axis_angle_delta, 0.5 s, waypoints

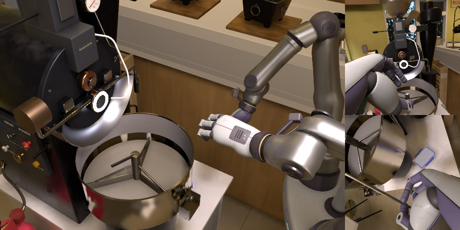R 360 -107 410, -1 92 -39, 57 -32 -76, 0, tips 17 42 113, 24 57 113, 6 31 79, -11 28 70. L 405 121 694, 20 -61 -76, -91 16 -37, 40, tips 17 -23 137, 25 -79 138, 6 -80 138, -14 -80 134. Camera 437 765 1293, 11 -75 -65, -99 -15 1

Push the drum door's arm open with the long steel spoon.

right position: 9.2 11.5 12.6; rotation: 0.81 0.44 -0.39 32.0; gripper: 0.0; thumb: 0.1 0.7 -0.6; index: 0.0 -0.5 -0.3; middle: 0.0 0.0 0.0; ring: 0.0 0.0 0.0
left position: 4.4 4.8 -4.0; rotation: -0.49 -0.36 0.79 30.9; gripper: 3.9; thumb: 0.0 0.0 0.0; index: 0.0 0.0 0.0; middle: 0.0 0.1 0.0; ring: 0.0 0.0 0.0
